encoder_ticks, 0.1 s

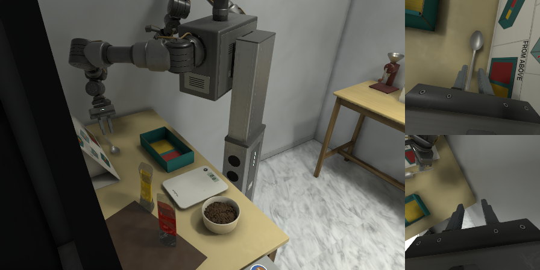R joints 133 -7 -106 134 -66 -8 -4, 412 2 346, 53 11 -84, 70 -61 36, 40. L joints 88 22 -127 81 -77 19 119, 457 311 64, -41 21 -89, 45 89 0, 24. Torso joints 800. Base. Camera -523 1093 808, 42 -73 -54, -86 -52 3
3566,1973,846,3567,1301,1958,1997,40,3055,2301,607,2975,1174,2259,3406,24,800,0,0,2048

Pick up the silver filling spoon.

3566,1974,846,3566,1301,1958,1996,40,3036,2294,604,2958,1183,2245,3412,24,800,0,0,2048
